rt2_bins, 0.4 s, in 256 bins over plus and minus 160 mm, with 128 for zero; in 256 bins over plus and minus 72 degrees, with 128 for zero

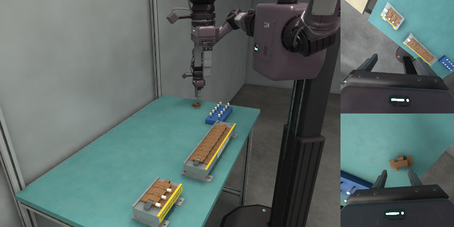R 272 -568 69, 0 1 -100, 3 -100 -1, 58. L 438 264 481, 0 0 -100, 0 -100 0, 110. Base. Camera 614 1037 684, -9 -91 -41, -99 11 -3

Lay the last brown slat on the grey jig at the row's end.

0 129 113 121 128 128 137 120 128 128 128 128 128 128 0 128 128 128
